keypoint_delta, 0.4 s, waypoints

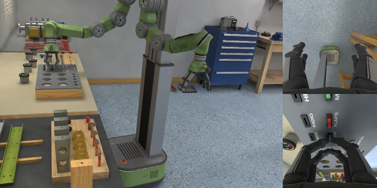R -528 557 1722, 10 94 -32, 96 0 29, 0, tips 18 -6 145, 18 8 145, -18 4 145, -18 -5 144. L 317 479 1332, 0 100 0, -92 0 -39, 126, tips 18 74 147, 18 -74 147, -18 -74 147, -18 74 147. Base. Camera 647, 3 37 93, 100 -9 0

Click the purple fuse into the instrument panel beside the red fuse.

R497500500498500499506500501t500498499i500502500m500502500r500499500 L498500500501500500501500500 B500500500
